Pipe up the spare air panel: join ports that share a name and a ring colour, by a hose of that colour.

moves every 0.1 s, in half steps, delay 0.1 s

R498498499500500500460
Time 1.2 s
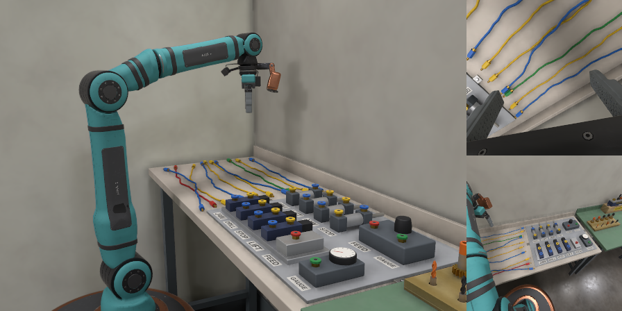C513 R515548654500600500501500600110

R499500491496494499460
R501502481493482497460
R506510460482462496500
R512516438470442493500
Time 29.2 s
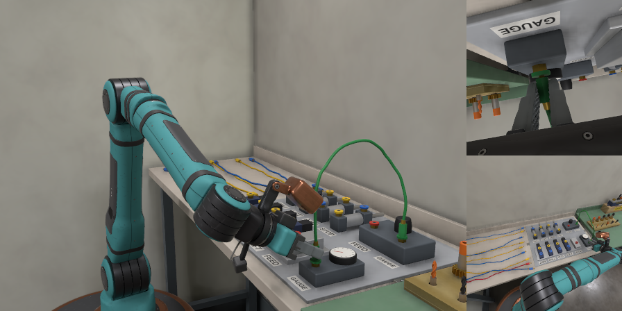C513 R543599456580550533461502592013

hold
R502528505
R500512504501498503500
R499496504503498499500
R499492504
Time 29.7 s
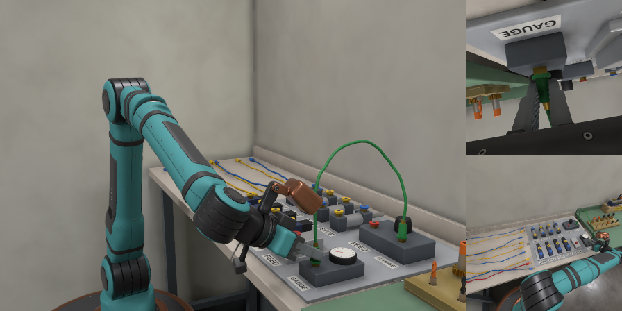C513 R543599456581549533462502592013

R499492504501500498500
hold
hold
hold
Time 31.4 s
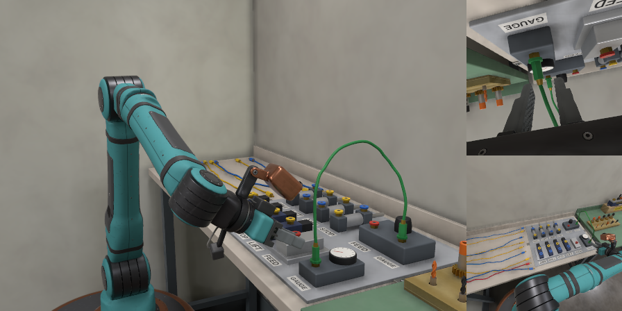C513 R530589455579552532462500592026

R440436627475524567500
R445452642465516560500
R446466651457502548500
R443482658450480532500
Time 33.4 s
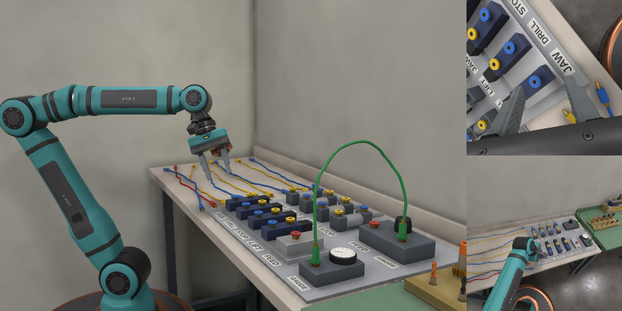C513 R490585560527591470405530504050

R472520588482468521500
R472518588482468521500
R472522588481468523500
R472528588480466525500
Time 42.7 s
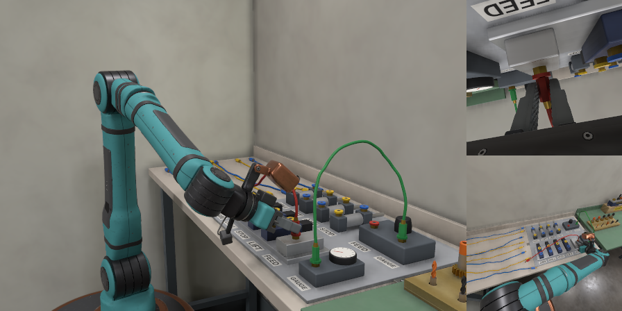C513 R536596485581548534462499592015

R502528505
R500512504500498504500
R499498504502498501500
R499494504503498499500
hold
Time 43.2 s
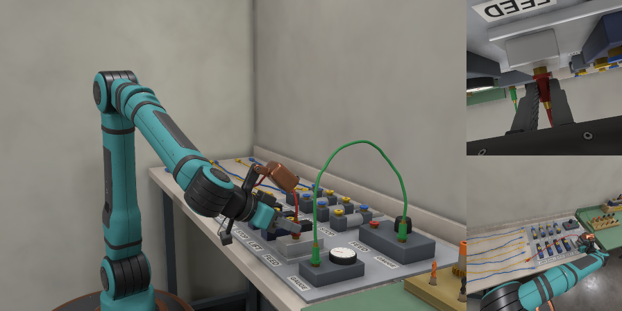C513 R536596485581548534462500592015

R499492504
hold
hold
R499494504501500498511
hold
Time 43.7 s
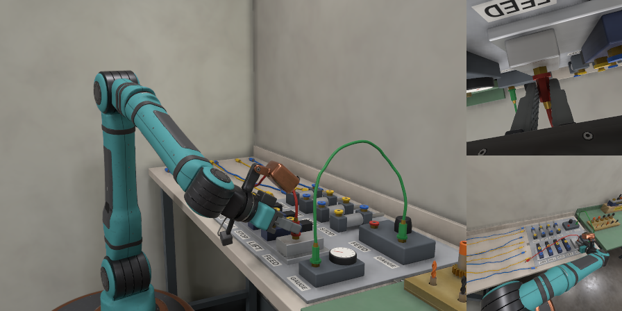C513 R536596485581548535461499592015

hold
R497496501
hold
hold
R481486495
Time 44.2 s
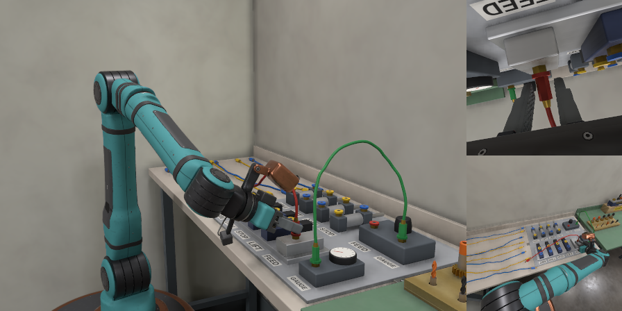C513 R536596485581547535461499592026

R462476488
R434460482499500502500
R413446482496502505500
R396434500492504516500
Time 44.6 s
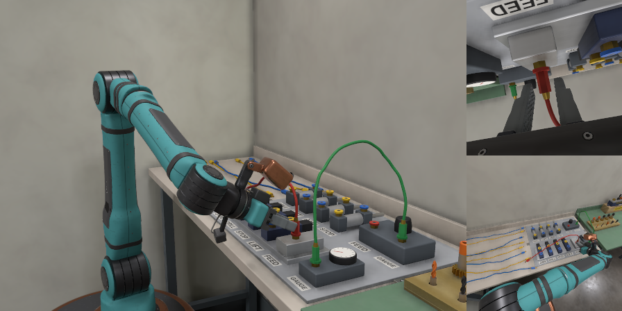C513 R531593483581547535461499592026

R390426525489506530500
R407430568484514548500
R430438602481522561500
R447450630483532568500
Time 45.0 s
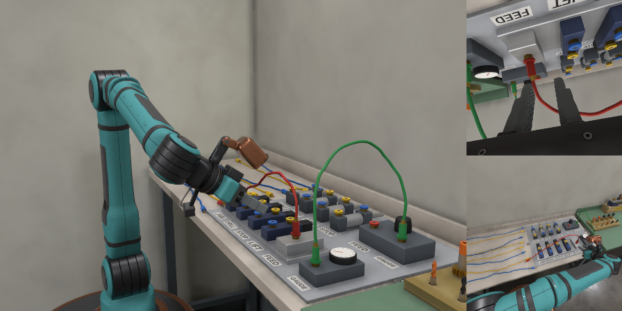C513 R515582485575560530464498593026

R454462641488538568500
R456478648497544561500
R459494651506548553500
R460508654513552545500
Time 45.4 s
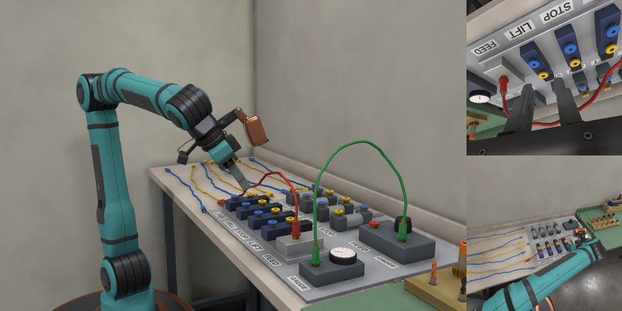C513 R507576508551585513484495599026

R464518655517554540524
R464522655516556538500
R464526655514556537500
R466530649512556536500
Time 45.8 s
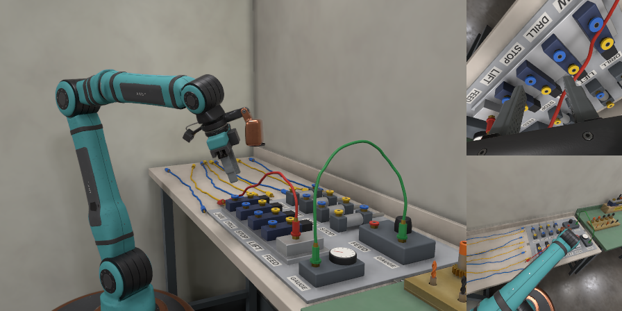C513 R501579533531595507516487598050

R467534646511554534500
R469536640507554533500
R471536636506552530500
R471540630504550529500
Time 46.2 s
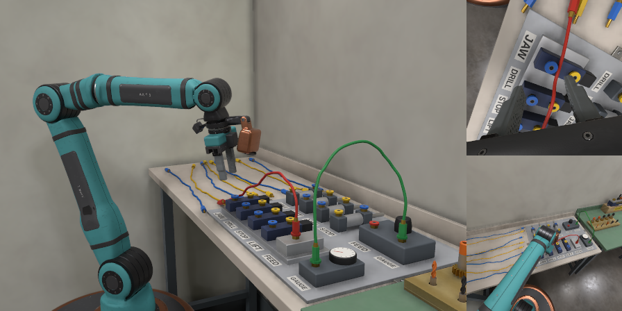C513 R496584557514599505548489587050

R473546624502546529500
R478554600502538524500
R486558567501526515500
R490550537
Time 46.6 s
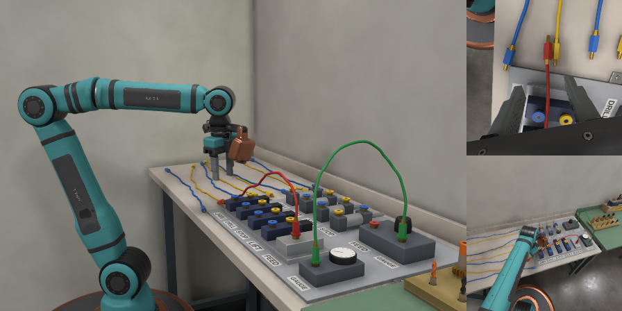C513 R492591577499600503570498571050

R496532518
hold
R499504502502500501500
hold
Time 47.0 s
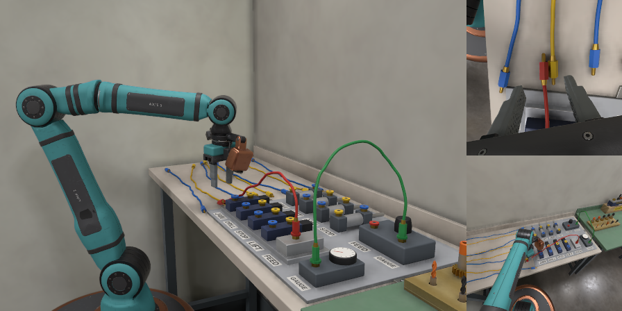C513 R491598581496600504574500567050

hold
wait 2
R498498499
R499498497
hold
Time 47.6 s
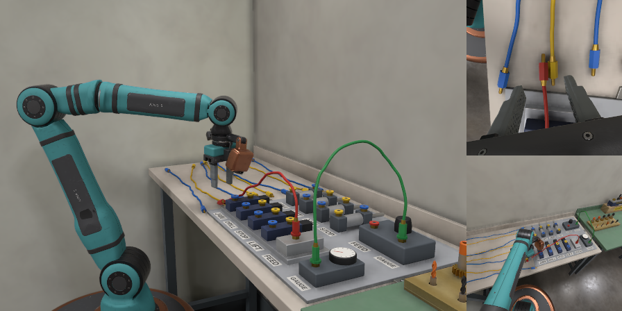C513 R491598581496600504574500567050

hold
hold
R497516501496512499471
R495534502495524496500
R494550504493532495500
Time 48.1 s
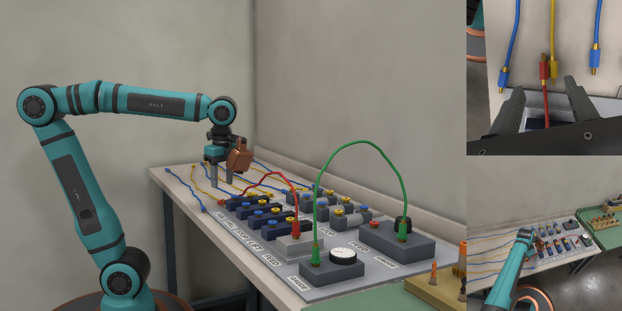C513 R491598581496600504575500566040

R494556504494532493500
R495554502495522496500
R496548500497512497500
R498532499
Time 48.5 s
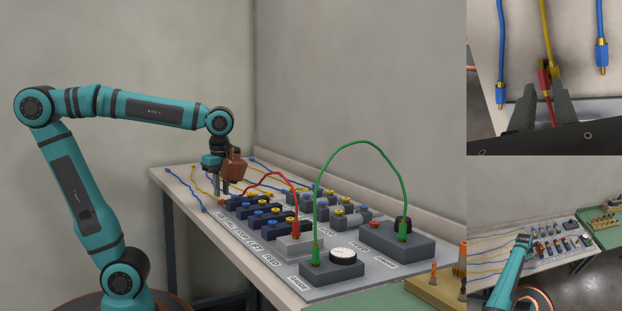C513 R490607582499600501585500553021

hold
hold
hold
R497498501500500500479
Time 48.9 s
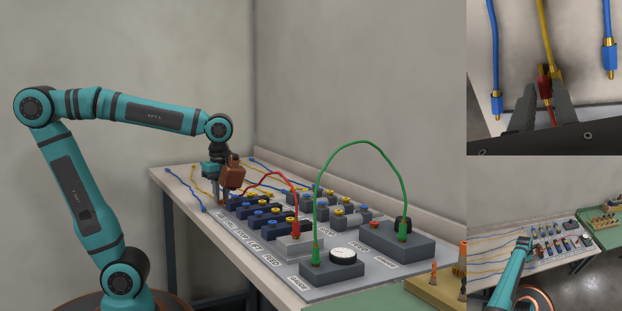C513 R490611581500600500586500551021

hold
hold
R500498500
hold
hold
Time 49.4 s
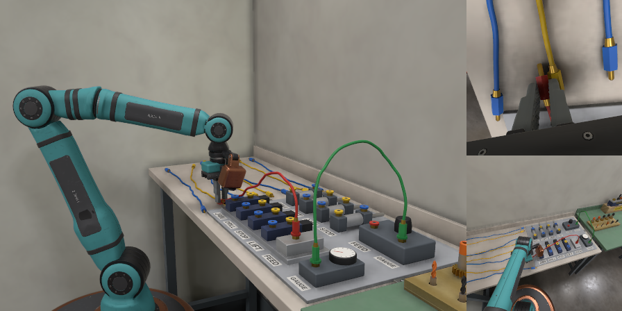C513 R490611582500600500586500551013

R500476500
R504452501496502499500
R522422504486506497500
R548408509474510495500
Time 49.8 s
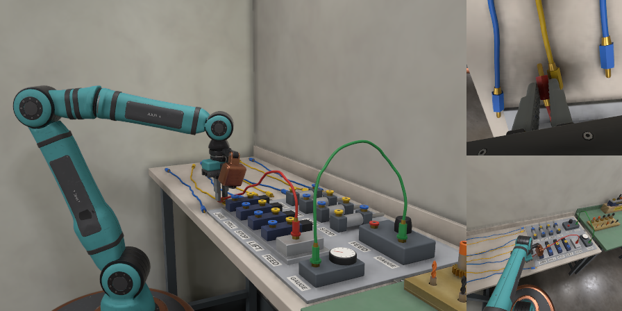C513 R490609582500600500586500551013

R580416515460516494500
R606432520448522489500
R628444524437526485500
R643446530429528480500
